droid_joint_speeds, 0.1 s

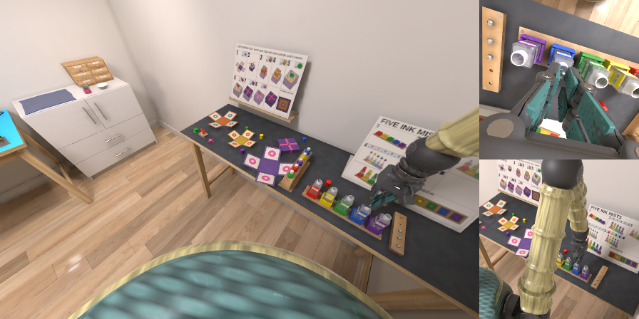R joints 158 9 -18 135 -4 -22 10, 496 -381 120, 1 0 -100, 45 89 1, 10. Torso joints 594. Camera 129 16 623, 67 14 -73, 21 -98 0

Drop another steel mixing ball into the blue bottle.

[0.00, 0.00, 0.00, 0.00, 0.00, 0.00, 0.00, 1.00, 0.000]
